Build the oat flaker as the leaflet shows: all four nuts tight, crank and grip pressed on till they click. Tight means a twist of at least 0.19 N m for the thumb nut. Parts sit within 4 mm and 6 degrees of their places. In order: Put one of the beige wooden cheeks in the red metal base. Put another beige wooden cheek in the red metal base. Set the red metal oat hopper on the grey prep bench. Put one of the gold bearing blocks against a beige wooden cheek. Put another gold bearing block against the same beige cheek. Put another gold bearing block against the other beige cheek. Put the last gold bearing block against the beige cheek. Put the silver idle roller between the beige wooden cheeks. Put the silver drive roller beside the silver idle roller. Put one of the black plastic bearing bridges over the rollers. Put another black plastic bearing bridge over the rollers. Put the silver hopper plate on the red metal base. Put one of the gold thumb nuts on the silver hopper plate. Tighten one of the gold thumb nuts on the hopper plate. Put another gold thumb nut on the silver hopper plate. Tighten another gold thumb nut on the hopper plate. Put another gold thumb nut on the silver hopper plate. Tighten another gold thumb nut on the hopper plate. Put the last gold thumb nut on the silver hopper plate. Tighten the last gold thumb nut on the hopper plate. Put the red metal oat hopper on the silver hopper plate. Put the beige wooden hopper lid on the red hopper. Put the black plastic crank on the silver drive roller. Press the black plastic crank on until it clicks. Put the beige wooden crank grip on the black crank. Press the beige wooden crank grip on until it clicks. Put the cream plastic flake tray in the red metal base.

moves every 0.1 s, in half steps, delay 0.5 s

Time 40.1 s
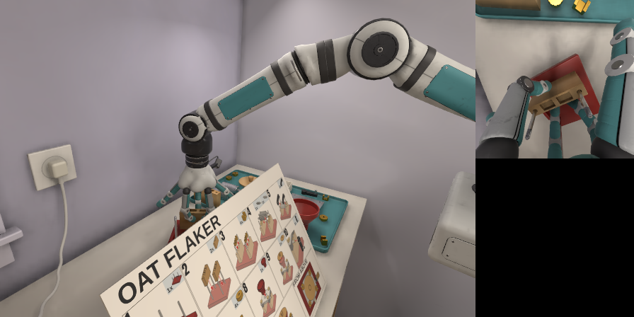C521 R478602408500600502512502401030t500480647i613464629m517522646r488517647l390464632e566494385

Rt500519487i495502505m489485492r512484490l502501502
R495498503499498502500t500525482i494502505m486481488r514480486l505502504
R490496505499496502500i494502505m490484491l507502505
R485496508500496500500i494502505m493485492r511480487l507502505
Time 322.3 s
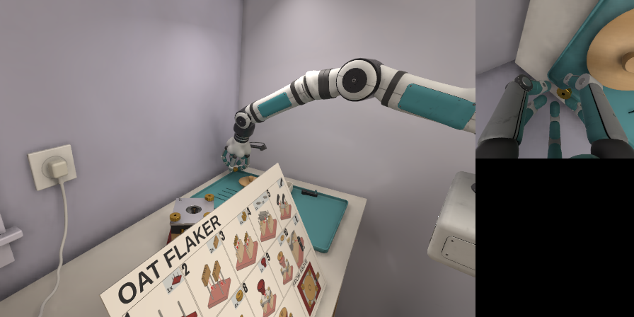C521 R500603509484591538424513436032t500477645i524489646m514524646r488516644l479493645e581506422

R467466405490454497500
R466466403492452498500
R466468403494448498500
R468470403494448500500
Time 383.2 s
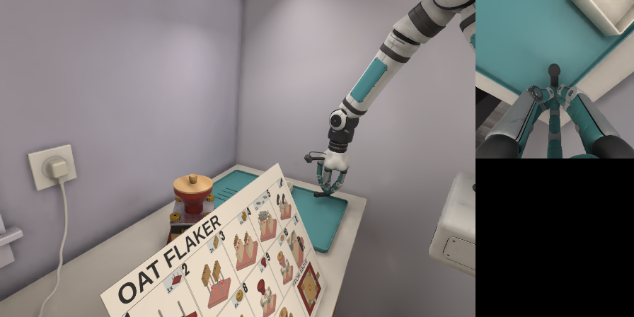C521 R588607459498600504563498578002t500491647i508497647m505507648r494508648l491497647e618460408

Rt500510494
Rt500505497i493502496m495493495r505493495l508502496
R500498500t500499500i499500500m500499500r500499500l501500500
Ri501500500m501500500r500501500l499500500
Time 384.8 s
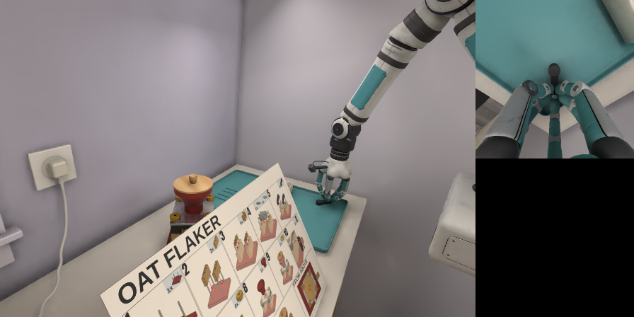C521 R588611459498600505559498581015t500484646i515495647m509513647r491513646l486495647e617462411

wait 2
R501480498503494497500t500497500i504499500m502503500r498502500l496499500
R499466498506484493500t500493500i507498500m504505500r496505500l493498500
R492462491510468486500t500490500i510497500m506508500r494508500l490497500
R486470485514454479500t500489500i511496500m507509500r493509500l489496500
R480476484516446473500t500491500i509497500m505508500r495508500l491497500
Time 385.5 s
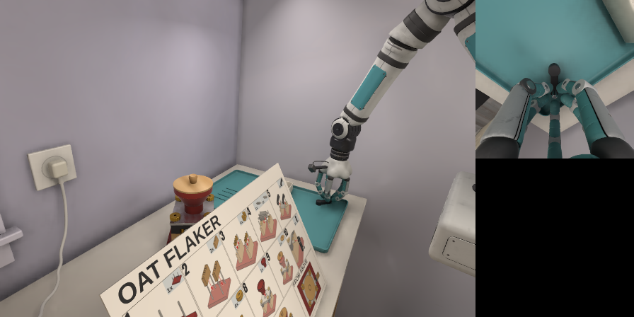C521 R588611459498600505559498581022t500481647i518494646m511515647r489516647l483494647e617462411

R478482483515446469500t500495500
R478486483512446466500
R480488484510446465500m501501500r499501500
R480490484508448465500
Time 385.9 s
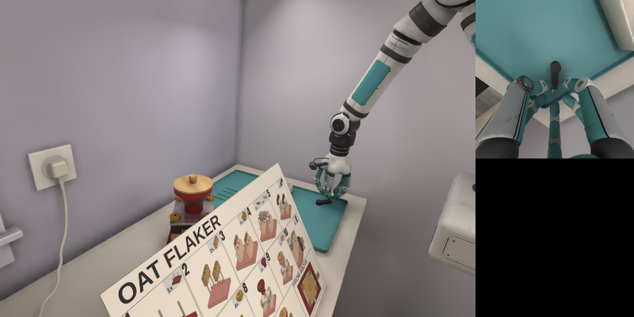C521 R587605458504599510544489589036t500473647i525492646m515521647r485521646l475492646e616458404

R480492482507448462500
R480492484504450459500
R480492484502452457500
R480494482500454456500
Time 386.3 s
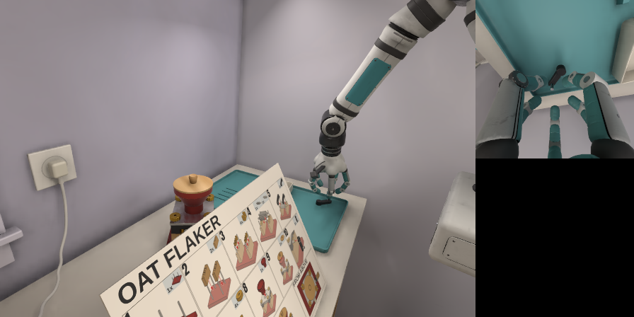C521 R582602455519595525501474597051t500467647i532490646m519527647r481527646l468490646e610458398

R478494483499454454500
R478494483495456453500
R478494483494460450500
R479500486493464452500
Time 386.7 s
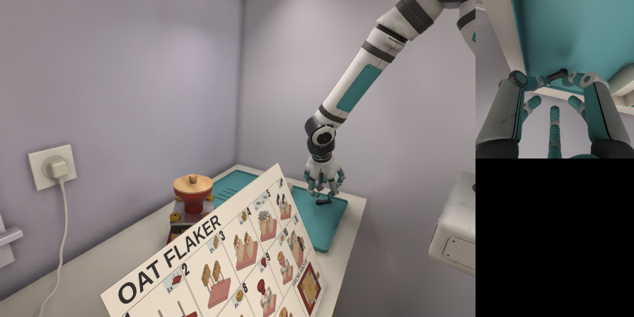C521 R578600451533586539457477587051t500467647i532490646m520527647r480527647l468490646e601461394

R482506491494468457500
R498514501496478470500
R511516512498490485500
R513510512500496494500
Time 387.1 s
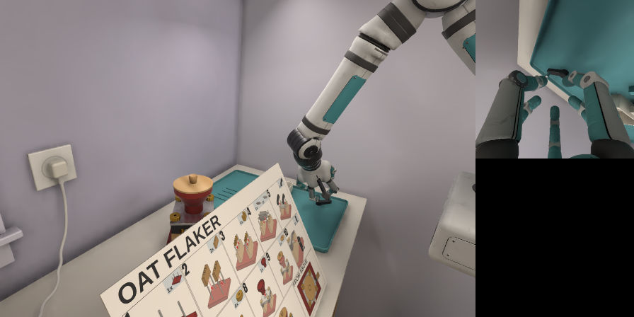C521 R572598448548571552424503565051t500467647i532490646m520527647r480527647l468490646e591467391

hold
hold
hold
R513512512499502502500
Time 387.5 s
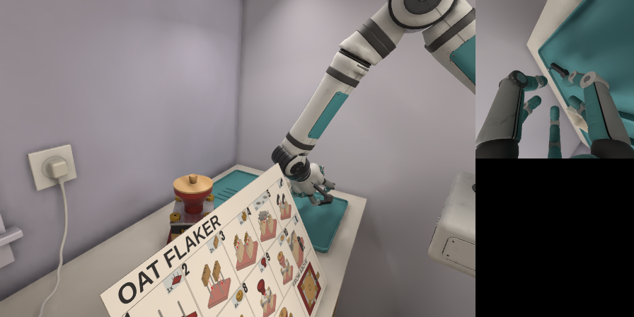C521 R571600448554560559417524551051t500467647i532490646m520527647r480527647l468490646e583473391

R524524524
R530532532
R529532529499502502500t500502500i499500500m499498500r501499500l501500500
R528528527t500505500i496501500m497496500r503496500l505501500
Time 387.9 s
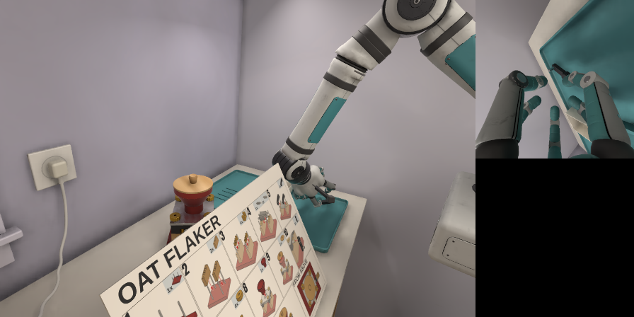C521 R572601449554560559417525550051t500467647i532490646m520527647r480527647l468490646e583474392

R522522523t500509500i492502500m495493500r505493500l508503500
R515512513t500510500i490503500m494491500r506491500l510503500
Rt500505500i490503500m497496500r503496500l505502500
Rt500505500i501500500m501500500r503496500l505502500
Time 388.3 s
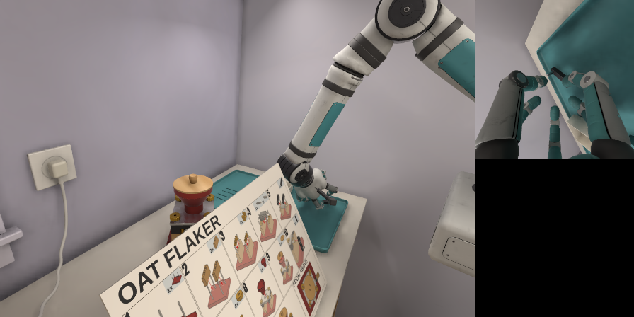C521 R577607454554561558418525551051t500467647i532490646m520527647r480527646l468490646e582478397

R500498500t500502499i498502498m498496498r502498499l502501499
R501498498t500504498i495503497m496492496r503495497l505502497
R501498498r503496497
R501498498t500503499i494504498m497493497r503496498l504501498
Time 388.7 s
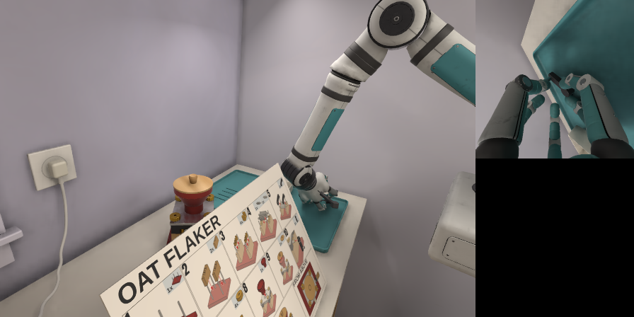C521 R580610457554561558418524552033t500477647i523491647m514522647r486520647l477492647e582479400

R501498498
Rr501499500
Rm500494499
hold
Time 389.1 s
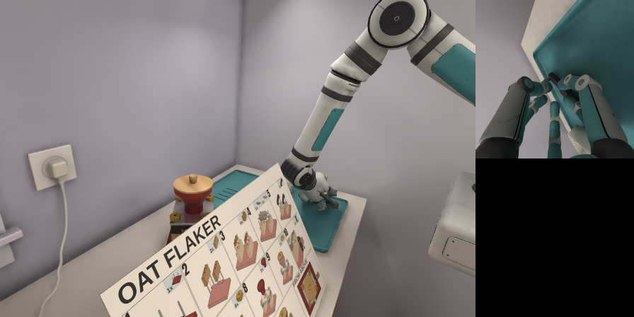C521 R579610457554561558418524552025t500480645i522490646m511519645r488516645l481494644e582479400

hold
hold
hold
hold
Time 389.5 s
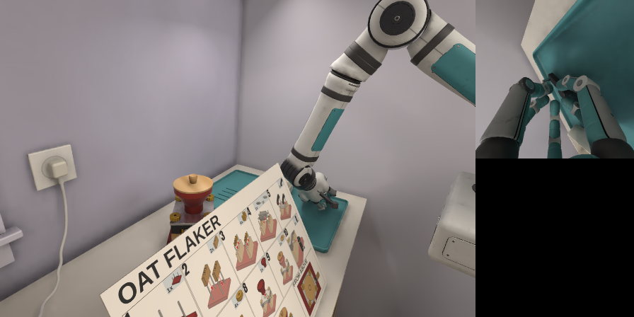C521 R579610457554561558418524552021t500482645i520490646m510519645r490514644l483495644e582479400

hold
R496480499498498501500
R485462496493496504500
R456460487478488512500
R427468479465480519500
R410474474458474523500
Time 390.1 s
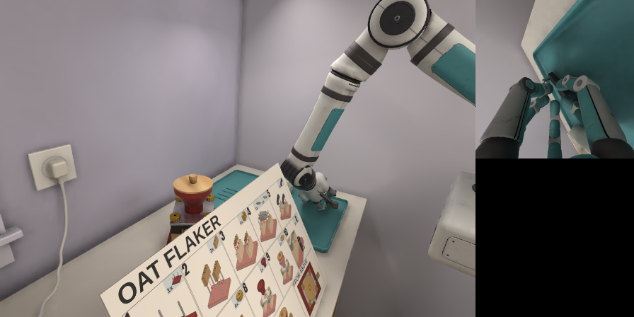C521 R579610457554561558418524552021t500482645i520490646m509519646r490514644l483495644e582479400

R404480472456472523500
R402484473456472521500
R401486475456470521500
R401488475458468521500
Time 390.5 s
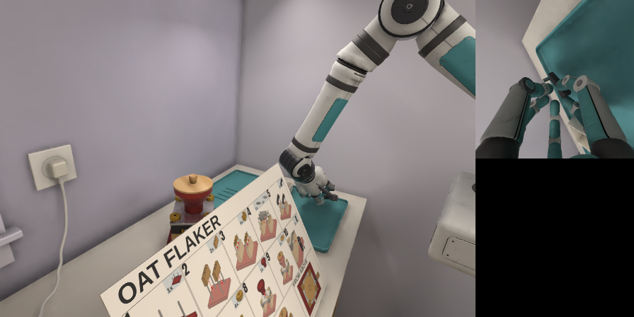C521 R569604454544573552412524541021t500482645i521490646m509519646r490514644l483495644e588471396

R403490474458468521500
R403492474458466523500
R401492475459464526500
R401494475459464526500
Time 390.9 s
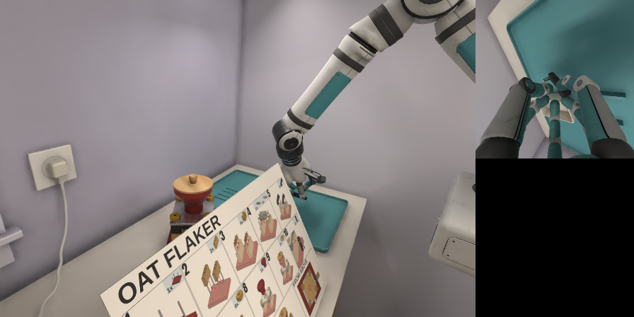C521 R550601448525590536404520517021t500482645i521490646m509519646r490514644l483495644e592467394

R402496473461466526500
R402498473462468529500
R402498473462468529500
R402498473461470528500
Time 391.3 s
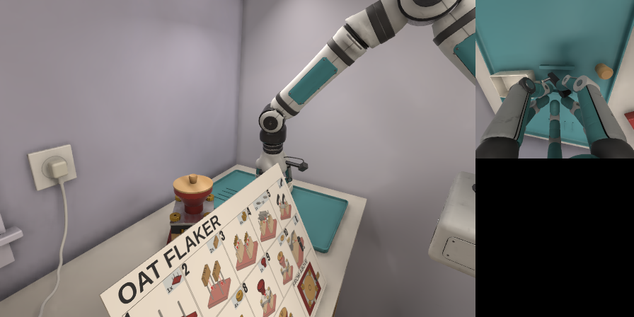C521 R525599441502600507401503485021t500482645i521490646m509518646r490514644l483495644e590469397

R403500474460470530500
R407502475462474529500
R416506475463478527500
R440510478471482521500
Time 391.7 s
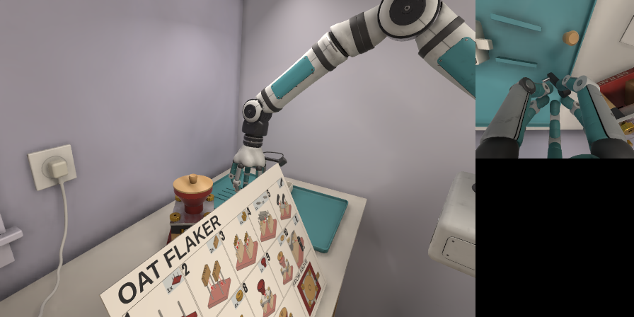C521 R506598435487598482408481466021t500482645i520490646m509518646r490514644l483495644e584480403

R466512482480488513500
R487506488490494507500
hold
hold
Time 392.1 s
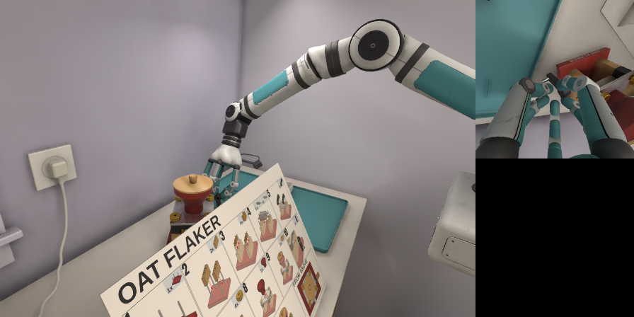C521 R482598428474583450424451457021t500482645i520490646m509518646r490514644l483495644e575499410

R504500501
R502500501498502499500
R502500501492506498500
R502498499488510499500
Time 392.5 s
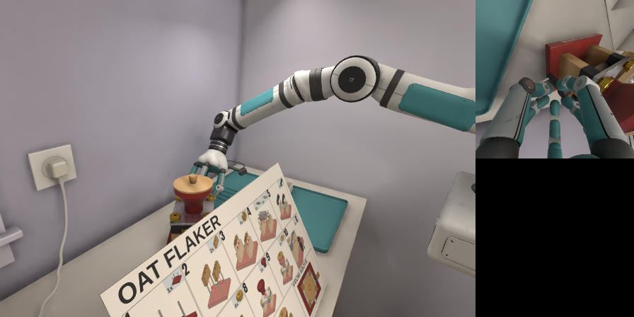C521 R477599426473576441430443457021t500482645i520490646m509518646r490514644l483495644e572508412

R501498496490508499500
R502496494
R503496490
R505496489
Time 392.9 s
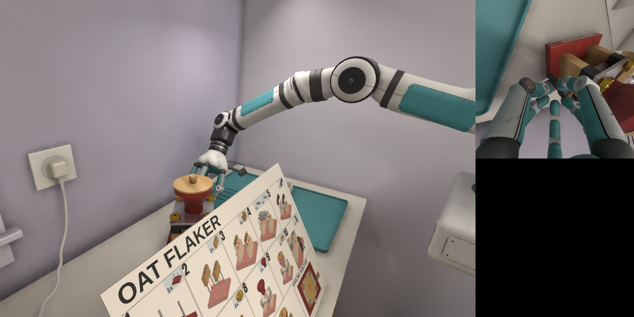C521 R477600426472576441429442459021t500482645i520490646m509518646r490514644l483495644e572510412

R505498491
R503498490
R503498490
R503498488i497505498
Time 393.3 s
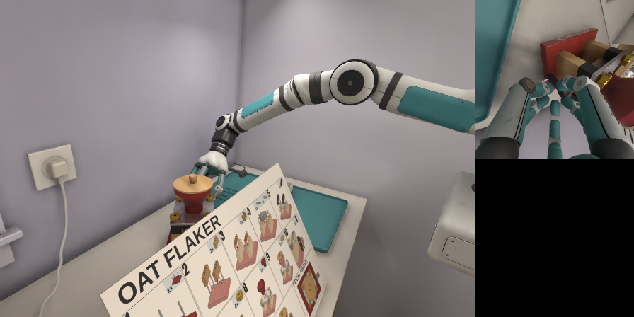C521 R477600425470573438427441466021t500482645i520490646m509518646r490514644l483495644e572510413

R505498491
R505498491
R504498493
hold
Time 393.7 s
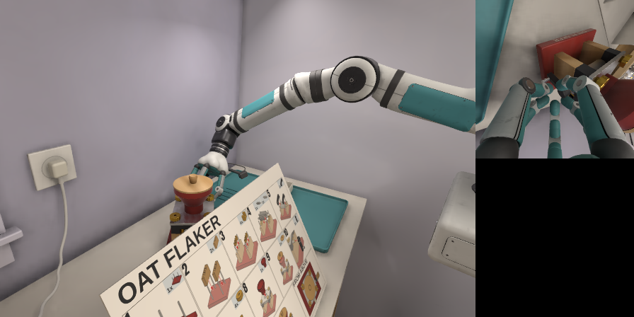C521 R477600422470573438427441465021t500482645i520489646m509518646r490514644l483495644e572508412

hold
Ri498504499m501496498
Rt500496501i501503500m503498500r498503501l497499502
Rt500490501i508501501m507504501r494508502l490497502
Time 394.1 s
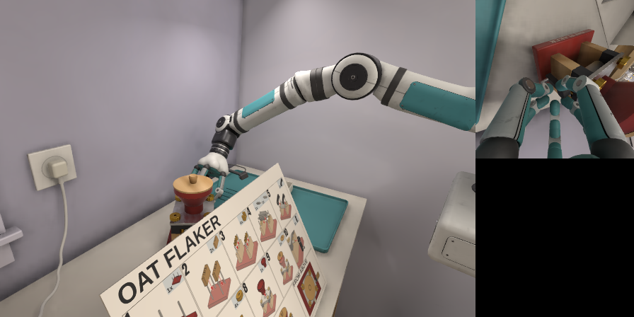C521 R477600421470573438427441465021t500482645i519489645m508518645r490514644l483495644e572506411

Rt500485502i512499502m510509502r491512503l486495503
Rt500488501i513499502m511509502r492511502l487496502
Ri509500501m508507501
Ri504501500m504503500
Rm504502500
Rm504502501
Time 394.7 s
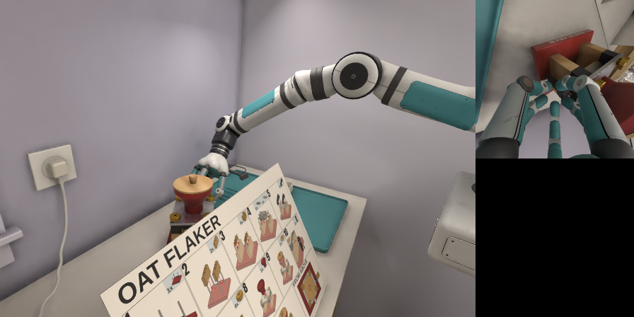C521 R477600420471573438427441465040t500471646i526489646m515523646r484522646l473491646e572506411

R500498506m504502501
R500498513t500501500i499500500m503501501r501498500l502501500
R502498515t500505500i495501500m498497501r503495500l506502500
R502496515m497496500
R504498509t500505500i495502500m496496500r503495500l506502500
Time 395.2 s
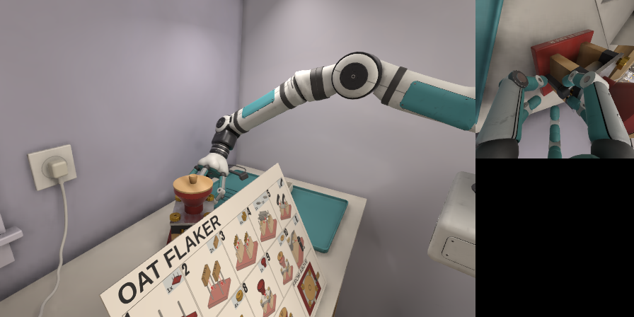C521 R477600421470573438427441466050t500467647i532490647m518526646r480527647l468490647e572506411

R503498503t500505500i495502500m496495500r504495500l506502500
Rt500505500i495502500m496496500r504495500l506502500
Rt500505500i495502500m496495500r504495500l506502500
R502496499t500505500i495502500m496495499r504495499l506502499
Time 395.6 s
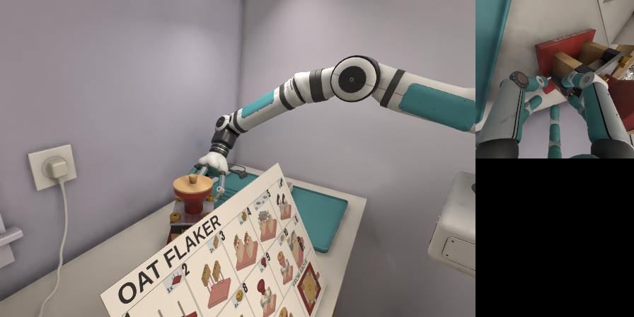C521 R477600424470573438427441465043t500471647i528490647m519525647r483523647l472491647e572509412

R504496499t500505500i494502499m496494499r504495499l506502499
Rt500505500i494502499m497494499r504495499l506502499
Rt500505500i494503499m497494499r503496500l505501500
R502496499t500505500i499502499m497494499r503496500l505501500
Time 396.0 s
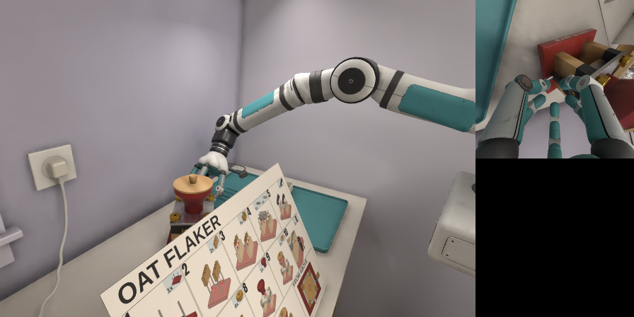C521 R477600424470573438427441465033t500476647i524492647m515521647r486519647l478493647e572509412

Rt500505500m498494499r503496500l505501500
Rt500505500m498495500r503496500l505502500
Rt500505500m498495500r503496500l505502500
R504496499t500505500m498495500r503496500l505502500
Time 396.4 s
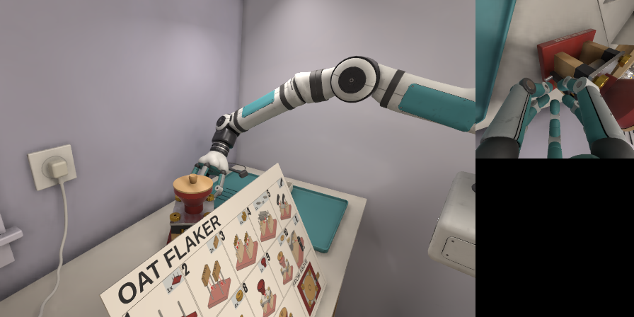C521 R477599424470573438427441465019t500483647i520492647m510517647r491513646l485495647e573509412

Rt500506500m497495500r504494501l507502501
R504496499t500506499m496495499r504493501l508502501
Rt500507499m495494500r504493500
Rt500506498m494494501l507502498
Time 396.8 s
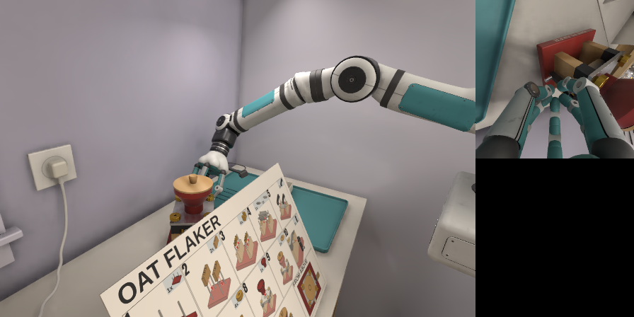C521 R477599424470573438427441465010t500488647i520492647m508512647r493510647l489496647e573508412

Rt500507496i496502498m495496496r506490494l511503494
Rl511503494
Rm496498494r506490493l510503494
Rt500505497l508502495
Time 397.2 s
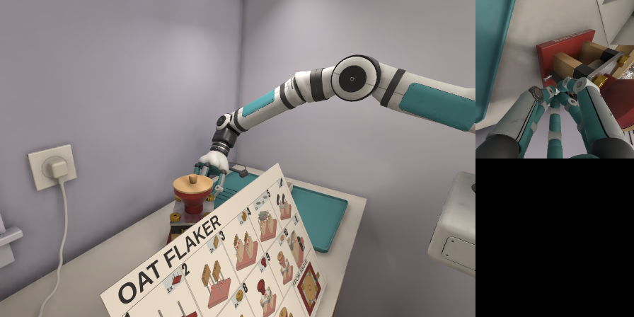C521 R478599424470573438427441465004t500491649i520493646m507507649r494509652l490497652e573508412

Rr505489494l508502495
Rt500504497m496499498l507502495
R503496497r505489495l507503495
R502496492r506489494
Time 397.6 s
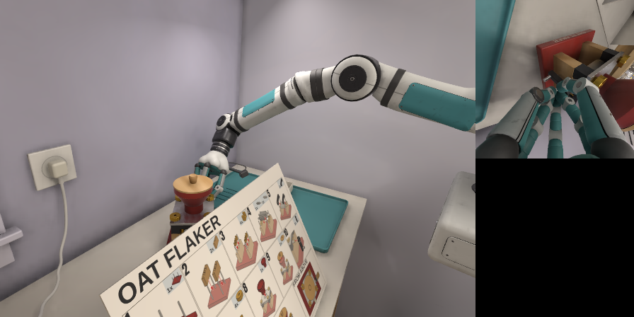C521 R478599424470573438427441465002t500492648i518493646m507504646r497510651l493499650e573508412

R503496488
R503498488t500503497
R503496488l508503496
R502498486m497500499r506490495l507503496
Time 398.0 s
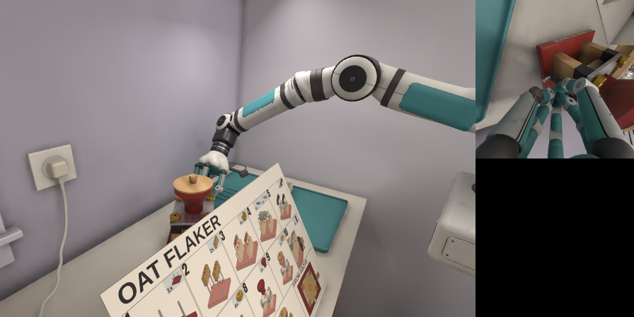C521 R478599423471573438427441465002t500492647i518493645m506504646r497510651l492499651e573508412

R503498484
R503498482
R504498478t500504498m499502501r507489494
R505500476m500503501
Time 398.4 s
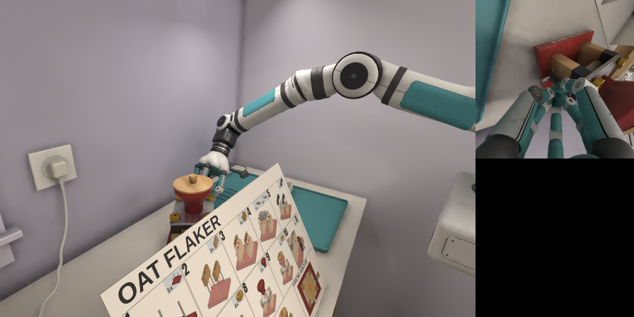C521 R478599422470573438427441465001t500491646i516491645m505502644r497510650l491499650e573506411

R502498499500500500500t500504498
Rm502504502
Rl507504496
R502498494
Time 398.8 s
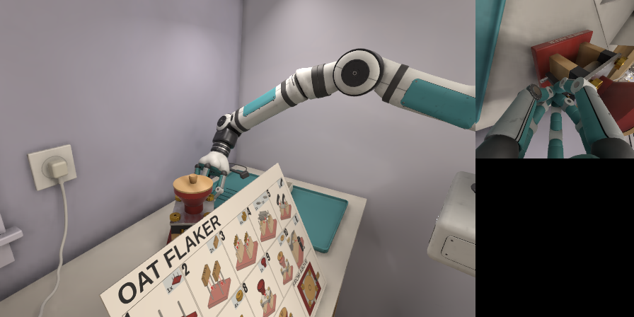C521 R478599421470573439427441465000t500490647i514490644m502501642r496510651l491499650e573504411

Rt500503498
hold
hold
R499500502498498499500m501504502
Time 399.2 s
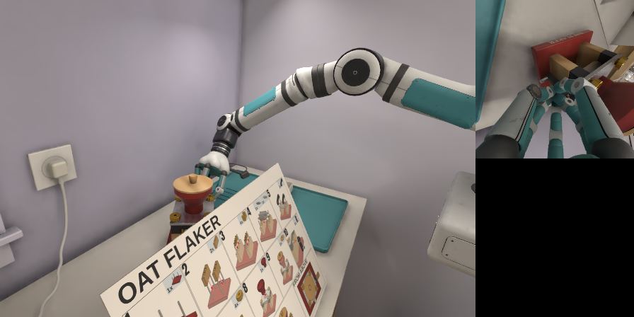C521 R478599421470573439427441465000t500490647i515490644m503501642r497510651l491499650e573504411

R500500513t500503498r508489494
R500500515r507489494
R501496511
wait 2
R500496523498502499500
